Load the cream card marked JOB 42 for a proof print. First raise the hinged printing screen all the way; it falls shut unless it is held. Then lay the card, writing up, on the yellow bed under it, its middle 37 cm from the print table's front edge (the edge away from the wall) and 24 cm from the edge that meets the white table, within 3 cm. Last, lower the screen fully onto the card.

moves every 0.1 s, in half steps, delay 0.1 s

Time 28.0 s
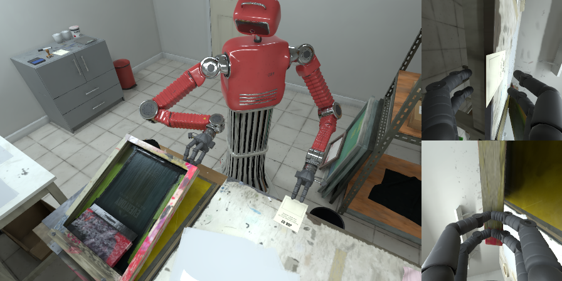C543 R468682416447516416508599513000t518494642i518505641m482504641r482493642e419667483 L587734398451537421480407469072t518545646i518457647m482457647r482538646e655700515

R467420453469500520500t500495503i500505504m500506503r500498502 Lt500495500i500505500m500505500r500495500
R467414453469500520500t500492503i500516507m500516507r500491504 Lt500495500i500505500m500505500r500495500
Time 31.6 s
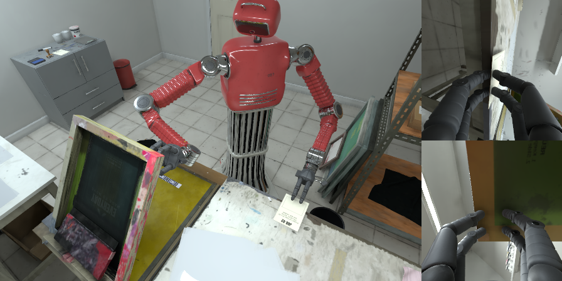C543 R446641381458439433467579448038t518479647i518533650m482533650r482480646e417656478 L587732399449535421481406471000t518507645i518496646m482494647r482506646e656699516

R514516526530500481500i500506499m500506499 L485470511493504505500
R514514526531500480500i500491499m500492499 L477470511496504505500
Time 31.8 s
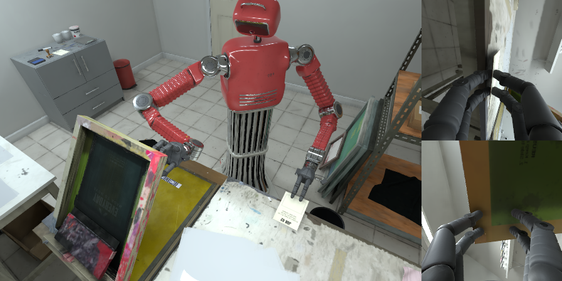C543 R447644383454449427473586457052t518477646i518545649m482543649r482476646e416655480 L586729400448531421483405474000t518508645i518496646m482494646r482506646e657699517

R514516526531500480500t500506499i500495498m500495498r500510498 L471472512496506505500i500524485
R516520527533500481500t500513496i500484497m500483496r500520494 L467470511496508505500
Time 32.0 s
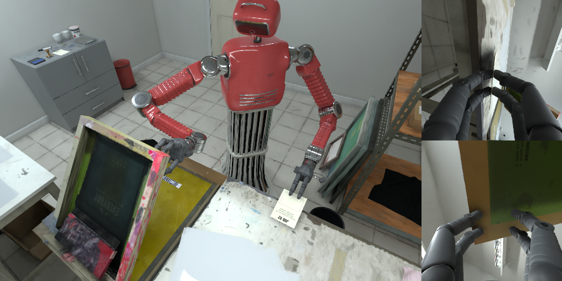C543 R449646386450462422480592467048t518477646i518540648m482539648r482476646e415653481 L583726401446530421484404475000t518508645i518497646m482494646r482506646e656700518

R517524529533500481500t500517494i500477494m500476493r500526490 L464470511498508506500
R517528529531500480500t500510496i500477494m500477494r500518492 L458470511499508504500e499494486
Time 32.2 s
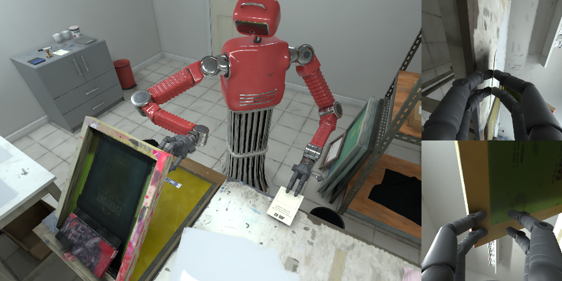C543 R451649389448474419486597478029t518488642i518533646m482531646r482489643e414652482 L579723402443527422485404477000t518508645i518497646m482495646r482506646e656699517

R518530531531498480500t500500501i500488497m500489497r500503499 L453470512500510503500e499492483
R518536531533498481500t500492504i500502501m500502502r500489506 L450470512500512503500
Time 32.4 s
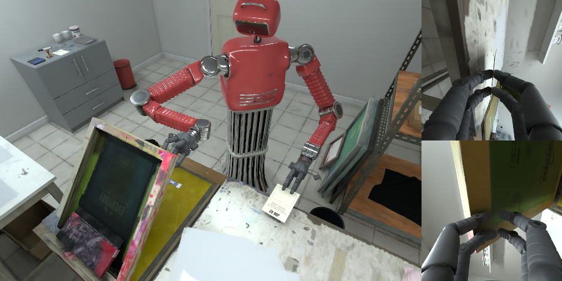C543 R453653392447488416494599489008t518494640i518518642m482516642r482503636e414651482 L574720403440526424486404478000t518508645i518497646m482495646r482506646e656699516

R517546529533500481500t500489504i500509503m500508503r500483508 L448472513502512504500
R516564527533500481500t500490503i500512503m500510503r500483507 L448472513502510504500
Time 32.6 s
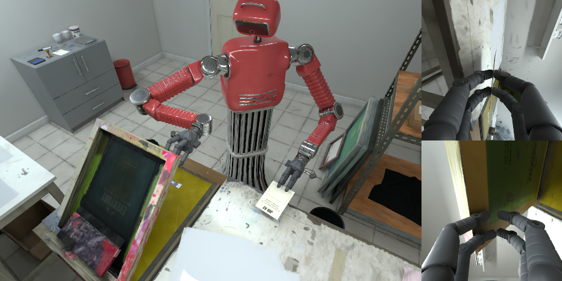C543 R455657395447501415501600501014t518489643i518519643m482518643r482499639e413650482 L569717405437526427486403478000t518508645i518497646m482495646r482506646e656698514

R516578524531500480500t500491503i500513503m500512503r500482506 L450470512499510504500
R514582520528496480500t500491503i500500502m500502502r500479505 L448470513500512503500
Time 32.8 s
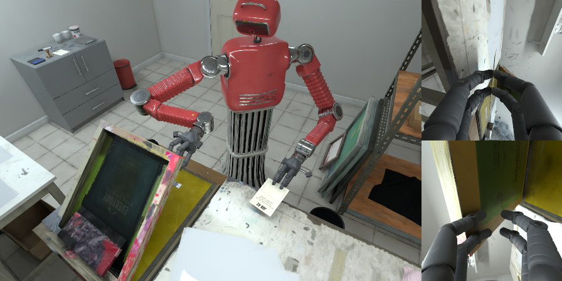C543 R456666398447515416508599512027t518483644i518526645m482524645r482490643e413651482 L563714406434525430487403478000t518508645i518497646m482495646r482506646e654698512

R515580513523488483500t500491502r500480504 L447470512502512504500
R514570499513478485500t500493501r500484502 L448470510502510504500
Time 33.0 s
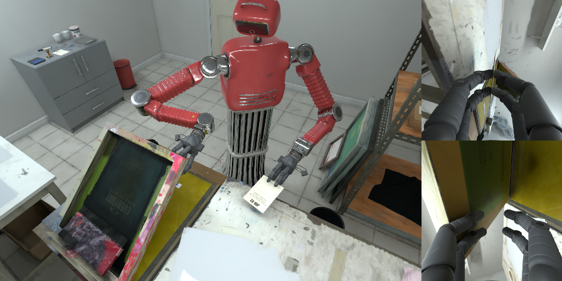C543 R458675400451525417514597521035t518478646i518528647m482527647r482479646e413652483 L557711407430524433487403478000t518508645i518497646m482495646r482506646e653698509

R514564491508472485500t500495501r500491501 L448472513500510503500e486494474
R515558486505468486500r500501500 L448472513500512503500
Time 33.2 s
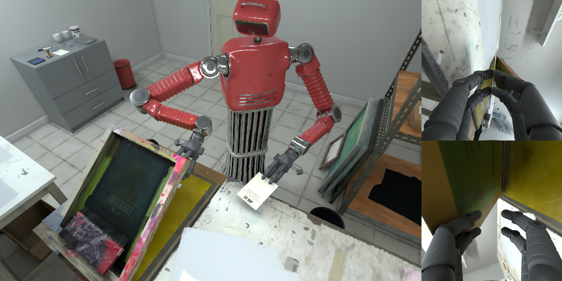C543 R460683399460530414517595525035t518474647i518525647m482525647r482470647e412651485 L551708409427524435488403478000t518508645i518497646m482495646r482506646e651698507

R516552485503464484500r500505500 L450472512500512503500
R515546489502464486500t500499500r500507499 L450472512502510504500
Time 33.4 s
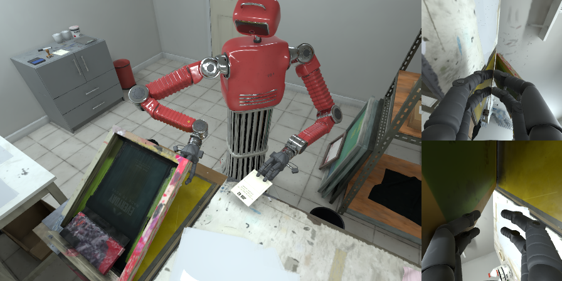C543 R462690397472532410519594528036t518473648i518524647m482525647r482469647e410649488 L545705410424523439488403479000t518508645i518497646m482495646r482506646e650697504

R517536493498464487500t500500499 L450474512502510504500
R518526497495464490500 L454478507500508503500
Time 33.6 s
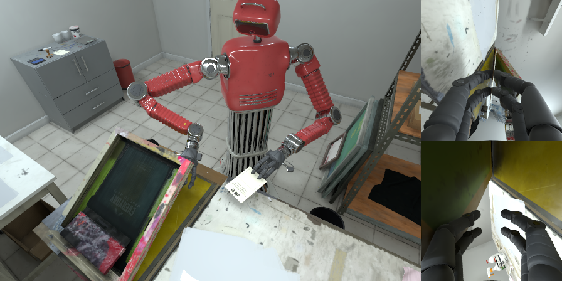C543 R464695396485532407520594529035t518473648i518524647m482524647r482473647e409646491 L540702412422522442489403479000t518508645i518497646m482495646r482506646e647696501

R520522502494464492500t500500499 L456480504500508503500
R521516503492464493500 L460484503500508503500
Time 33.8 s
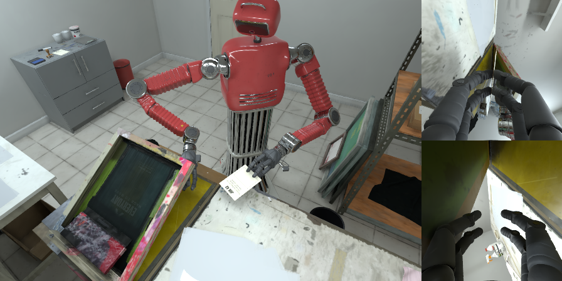C543 R466698395499529404519594529034t518475647i518524647m482524647r482475647e407643493 L535700412420521444489403479000t518508645i518497646m482495646r482506646e644696499

R523516501492464493500 L462484501500506503500
R521516500492464493500t501499500 L463490500499504502500
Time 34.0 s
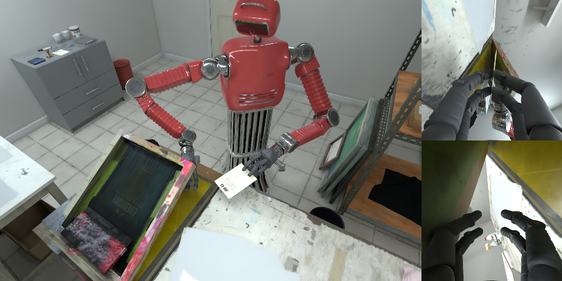C543 R469700396512525404518595527033t518475646i518524647m482524647r482475647e407642494 L530699412418520447489403479000t518508645i518497646m482495646r482506646e642695496

R521516500492464493500 L464492495499504502500
R520516502492464493500 L470496492e479492479
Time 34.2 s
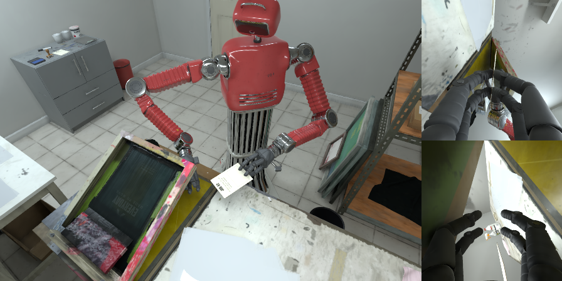C543 R472702396525521405517595526033t519476646i518524647m482524647r482475647e407641494 L526698412417520448490403480000t518508645i518497646m482495646r482506646e639695494

R523516501492464493500 L474500490
R521516500491466495500 L475504489
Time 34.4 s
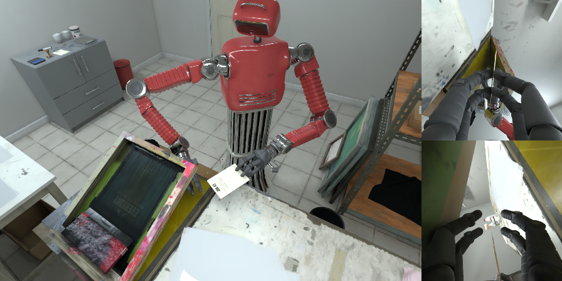C543 R474705396537517409516596524033t519476646i518524647m482524647r482475647e407642495 L523698411417520448490403480000t518508645i518497646m482495646r482506646e637694492

R518514500493468496500t499498501 L478504489
R513506501497480497500 L487500494
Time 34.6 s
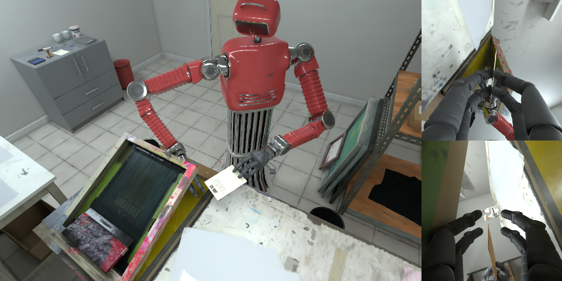C543 R477707396548513413515596523033t519476646i518524647m482524647r482475647e407645494 L520699409417520449490403480000t518508645i518497646m482495646r482506646e634694490

hold
hold
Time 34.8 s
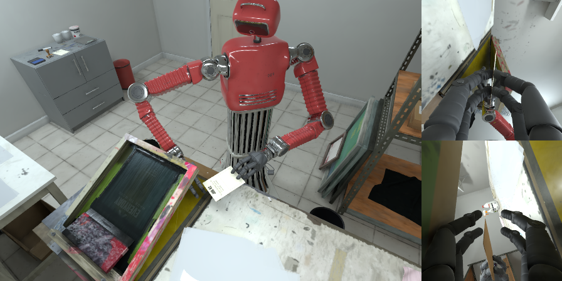C543 R477709396553511416515596522033t518476647i518524647m482524647r482475647e408647494 L519699409417520449490403480000t518508645i518497646m482495646r482506646e632694490

Rt500498500
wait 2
L503496503t500484492i500523486m500525486r500473484
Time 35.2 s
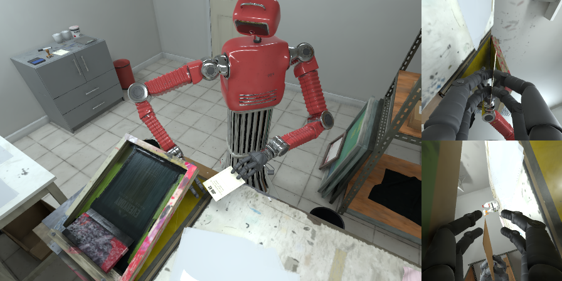C543 R477709396553511416515596523033t518476647i518524647m482524647r482475647e408647494 L519699409417520448490403480000t518508645i518497646m482495646r482506646e632694490

hold
Rt500498499
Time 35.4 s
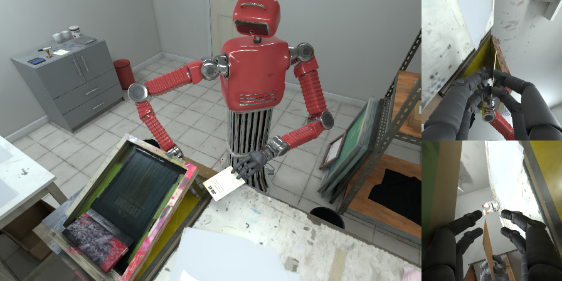C543 R477709396553511416515596523033t518476647i518524647m482524647r482475647e408647494 L519699409417520448490403480000t518508645i518497646m482494646r482506646e633694490

Rt500497499
hold
Rt500497500i500499500
Rt500503501i500496500m500496500r500504500 L488500495t500482491i500525485m500527484r500471483
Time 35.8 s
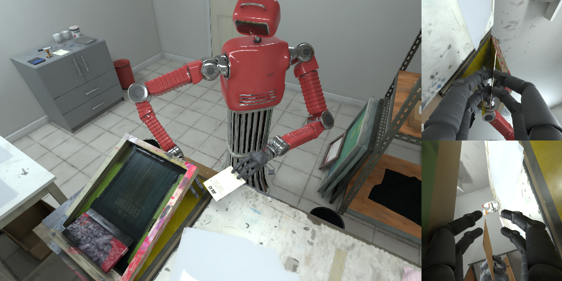C543 R478709396553511416516596523033t518476646i518524647m482524647r482475647e408647494 L519699409417520448490403480000t518508646i518497646m482494646r482506646e633694490

Ri500494500m500495500r500505500 L470506482500502500500t500482490i500526484r500471482
Rt500504500m500495500r500505500 L457510476m500528483
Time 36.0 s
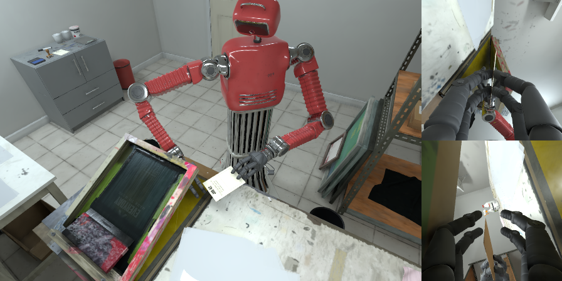C543 R478708396553511416516596523031t518477646i518523647m482524647r482476647e408647494 L518699408417520448490403480000t518508646i518497646m482494646r482506646e632694489

Rt500505500i500494500m500495500r500505500 L454512473
Rt500505500i500494500m500495500r500505500 L454510473
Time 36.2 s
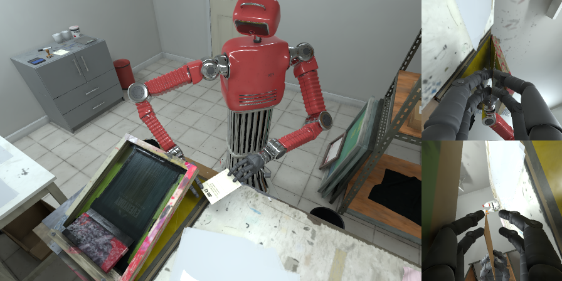C543 R478708396553511416516596522023t518481647i518519647m482520647r482479647e408647494 L513701406416520449490403480000t518508645i518497646m482494646r482506646e628692486

Rt500504500i500494500m500495500r500505500 L456510475502502501500
Rt500504500i500494500m500495500r500505500 L466506481
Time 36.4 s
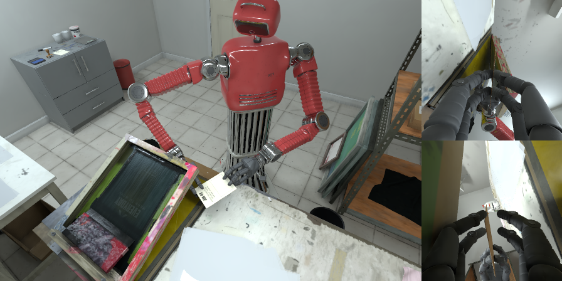C543 R478708396553511416516596522015t518486646i518516647m482518647r482482647e408647494 L508702402416520449490403480000t518508645i518497646m482495646r482506646e623691483

Rt500504501i500494500m500495500r500505500 L487502491
Rt500504501i500494500m500495500r500505500
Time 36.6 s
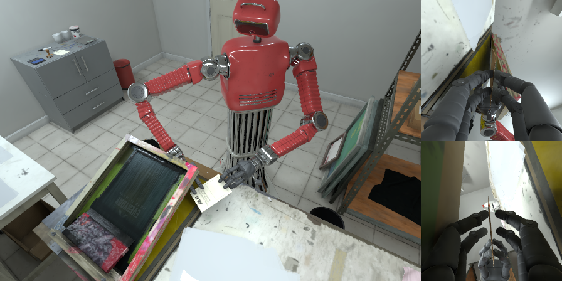C543 R478708396553511416516596522008t518489646i518513647m482515647r482485647e408647494 L504703400415519450490403479000t518508645i518497646m482495646r482506646e619687479

Rt500504500i500494500m500495500r500505500
Rt500504500i500495500m500494500r500504501
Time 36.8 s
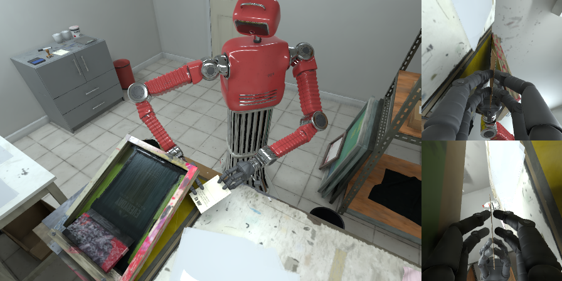C543 R478708396553511416516596522002t518492647i518509647m482512647r482489646e408647494 L504704400416519450490403479000t518508645i518497646m482495646r482506646e619687479

Rt500500499i500499500m500494500r500504501
Rt500501499i500496498m500498499r500501499
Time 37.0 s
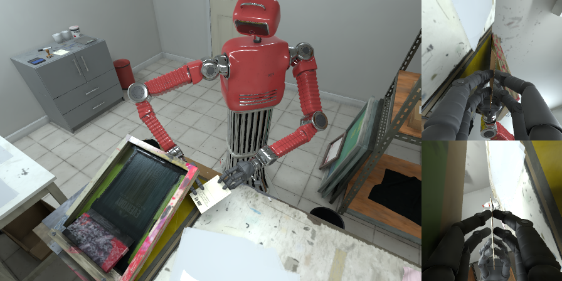C543 R478708396553511416515596522000t518494647i518508648m482509647r482491647e408647494 L504704400416520450490403479000t518508645i518497646m482495646r482506646e619687479

Rt500509496i500484493m500488494r500511494
Rt500517491i500475486m500478487r500521487
